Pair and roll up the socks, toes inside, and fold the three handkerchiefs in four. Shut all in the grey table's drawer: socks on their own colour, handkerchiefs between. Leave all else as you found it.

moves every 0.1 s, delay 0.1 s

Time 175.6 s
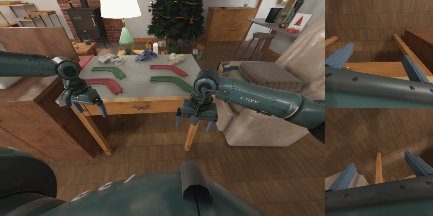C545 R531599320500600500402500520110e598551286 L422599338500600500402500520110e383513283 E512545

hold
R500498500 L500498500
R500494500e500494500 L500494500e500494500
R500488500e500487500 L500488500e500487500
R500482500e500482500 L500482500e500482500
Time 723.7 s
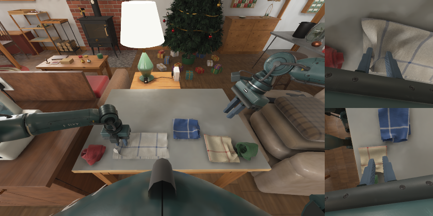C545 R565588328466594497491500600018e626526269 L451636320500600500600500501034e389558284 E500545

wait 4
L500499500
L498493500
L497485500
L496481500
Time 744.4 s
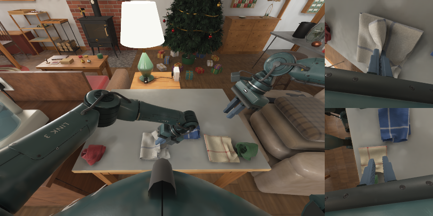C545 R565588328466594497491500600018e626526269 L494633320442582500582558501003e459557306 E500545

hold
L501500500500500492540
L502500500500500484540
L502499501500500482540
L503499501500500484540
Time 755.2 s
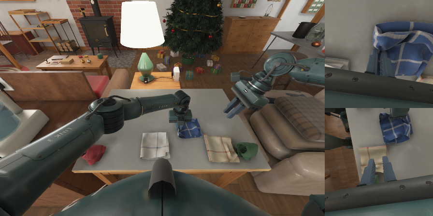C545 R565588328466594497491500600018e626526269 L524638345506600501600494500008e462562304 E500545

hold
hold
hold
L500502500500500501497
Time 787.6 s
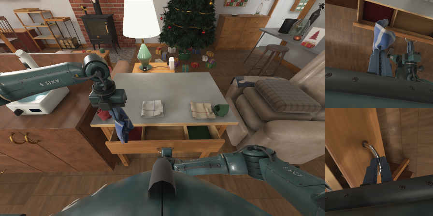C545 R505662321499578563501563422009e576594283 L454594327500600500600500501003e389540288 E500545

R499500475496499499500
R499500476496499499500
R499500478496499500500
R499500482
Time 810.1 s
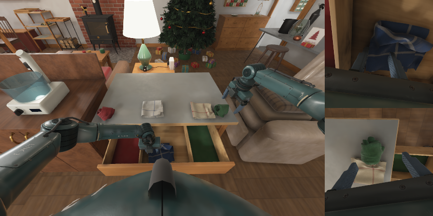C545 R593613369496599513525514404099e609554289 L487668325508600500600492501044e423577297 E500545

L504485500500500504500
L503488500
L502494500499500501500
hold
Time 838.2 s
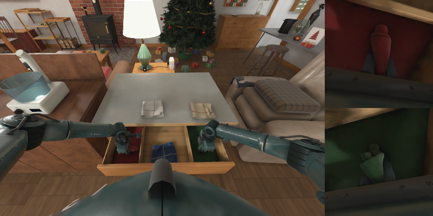C545 R561671333500600500501500400016e601580281 L450672328500600500501500400016e405568293 E500545

R500502500500500500540 L500502500500500500540
R500501500500500500540 L500502500500500500540
R500500500500500500540 L500501500500500500540
R500500500500500500540 L500500500500500500540
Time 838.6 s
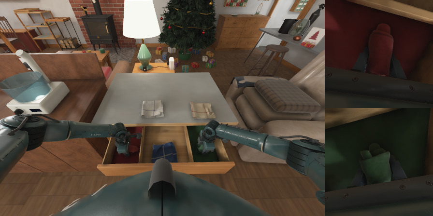C545 R561672333500600500501500400048e601580281 L450673328500600500502500400045e405568293 E500545

R500500500500500500540 L500500500500500500540
R500500500500500500535 L500500500500500500540
L500500500500500500533
hold
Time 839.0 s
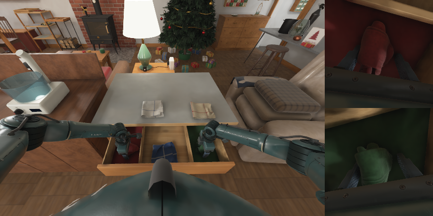C545 R561672333500600500501500400084e601580281 L450673328500600500502500400081e405568293 E500545

hold
hold
hold
hold
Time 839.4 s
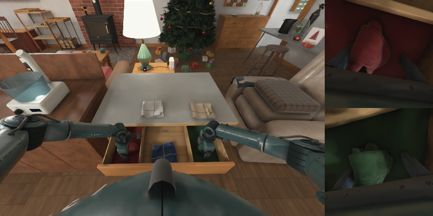C545 R561672333500600500501500400096e601580281 L450673328500600500502500400100e405568293 E500545

hold
hold
hold
hold
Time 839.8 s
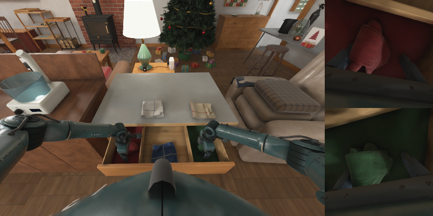C545 R561672333500600500501500400096e601580281 L450673328500600500502500400100e405568293 E500545

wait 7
R500497500500500500508 L500497500500500500506
R500494500 L500493501
R500491501 L500490501
R500490501e504493502 L500490501
R500489501e505492502 L500489501
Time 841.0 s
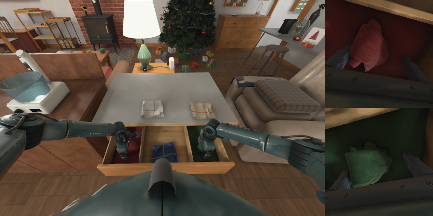C545 R561670333500600500501500400104e602579281 L450670328500600500501500400106e404567293 E500545

R500488501 L500487501
R500485501 L500484501
R500482501 L500482501
R500479501 L500479501
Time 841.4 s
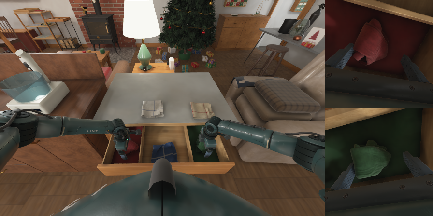C545 R561664333500600500502500400104e604576282 L450665329500600500501500400106e402564293 E500545

R500477501 L500477500
R500476501 L501476500
R500477501 L500478501
R500481501 L500481501
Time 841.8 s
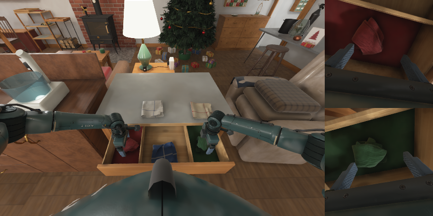C545 R561653334500600500502500400104e608571282 L450654329500600500501500400106e398557293 E500545

R500486500 L500486500
R500493500 L500492500
R500498500
hold
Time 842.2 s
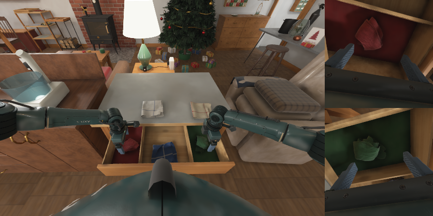C545 R561648334500600500502500400104e609570282 L450648329500600500501500400106e397555292 E500545

hold
hold
hold
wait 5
R500506502500503500476
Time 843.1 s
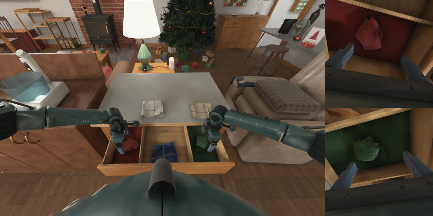C545 R561648334500600500502500400104e609570282 L450648329500600500501500400106e397555292 E500545

R499512504500505500500
R498517505500507500500
R499518506500508500500
R499518505500506500500
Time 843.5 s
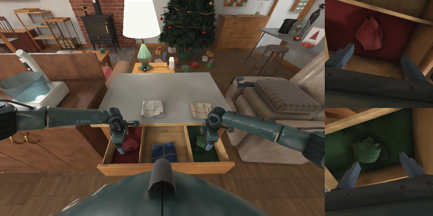C545 R560653336500600500493500400080e606573283 L450648329500600500501500400106e397555292 E500545

R499518503500504500500
R499517501501502500500
R500516500
R500515500
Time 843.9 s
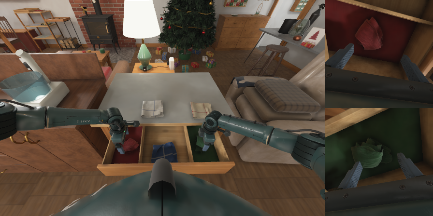C545 R560660337500600500488500401080e603576283 L450648329500600500501500400106e397555292 E500545

R500514500500500500500
R500512500
R500509500e497501502
R500505500
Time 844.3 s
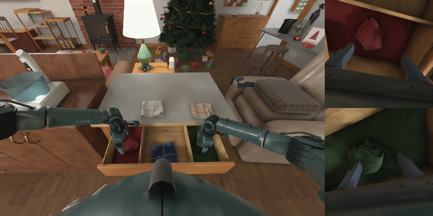C545 R560666337500600500488500401080e601579283 L450648329500600500501500400106e397555292 E500545

hold
hold
hold
hold
R500500497500500500484
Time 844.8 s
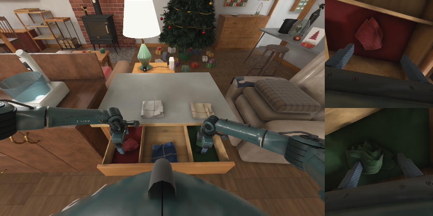C545 R560667337500600500488500401080e600578284 L450648329500600500501500400106e397555292 E500545

R500499494
R499499492
R499499492
R499500493
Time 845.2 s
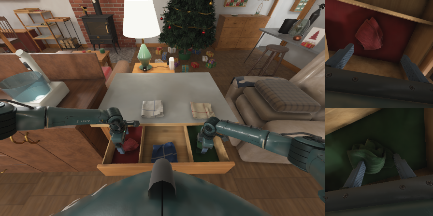C545 R560667334500600500488500401064e602578283 L450648329500600500501500400106e397555292 E500545

R500500494
hold
hold
hold
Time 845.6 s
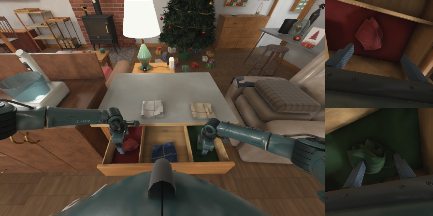C545 R560667332500600500488500401064e603578281 L450648329500600500501500400106e397555292 E500545

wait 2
R499499497500500500484
R499499494
R499499492
R499499492
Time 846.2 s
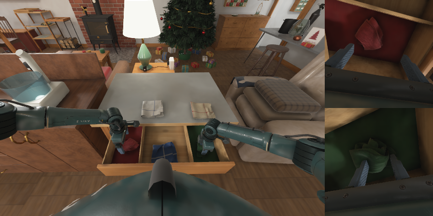C545 R559667331500600500488500401048e604578281 L450648329500600500501500400106e397555292 E500545

R499500493
R500500494
hold
hold
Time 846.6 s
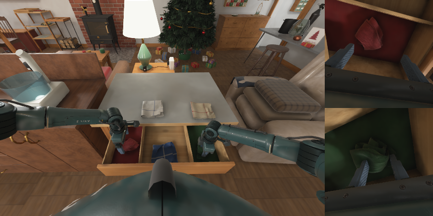C545 R559666328500600500488500401048e605578280 L450648329500600500501500400106e397555292 E500545

hold
R499492500 L500494500500497500460e499493501
R499483500 L500488500500494500460
R501477500 L500483500500492500460
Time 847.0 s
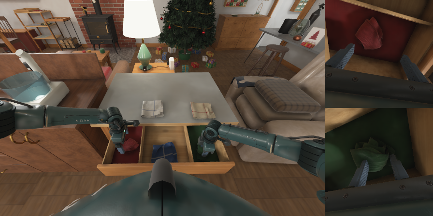C545 R559664328500600500488500401048e606577279 L450647329500600500504500400100e397554292 E500545

R501476500 L500482500500491500460
R500477501 L500484501500491500460
R500482500 L500487500500493500460
R500490500 L500493499500496500463
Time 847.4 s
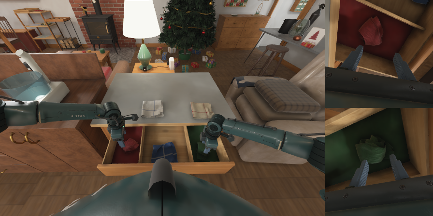C545 R559653328500600500488500401048e610572279 L450639329500600500518500402060e394550292 E500545

R500497500 L500498500500499500500
hold
hold
hold
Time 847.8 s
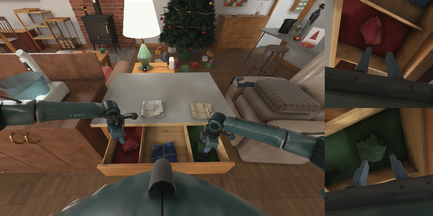C545 R559653328500600500488500401048e610572279 L449638329500600500519500402032e394550291 E500545

hold
R500489503500505500484 L502497503500496499500
R500477506500509500500 L504493507500492499500
R500468508500512500500 L506489510500489499500
R499465509500514500500 L507488511500487498500
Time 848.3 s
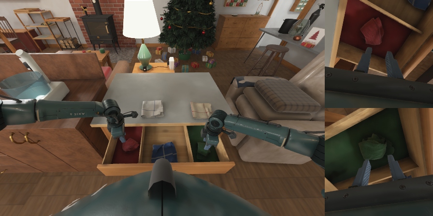C545 R559648329500600500481500402035e611571279 L450637331501600500525500403032e394549292 E500545

R500467511500514500500e502487506 L507487511500486498500
R500472512500514500500e500488507 L507486512501485498500
R500479512500514500500 L508486514501484498500
R499485514500514500500 L508486515501483498500
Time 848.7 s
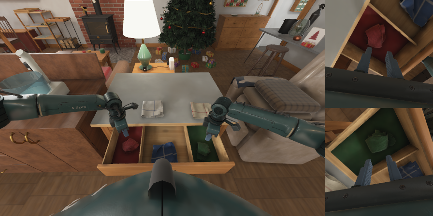C545 R559634334500600500461500408032e611566281 L453631336504600501544499410032e396548293 E500545

R498487515500514501500 L508486515501483498500
R497488517500513501500 L508487515501483498500
R496488518501513501500 L509489516501483498500
R496490518501514501500 L509491516501483498500
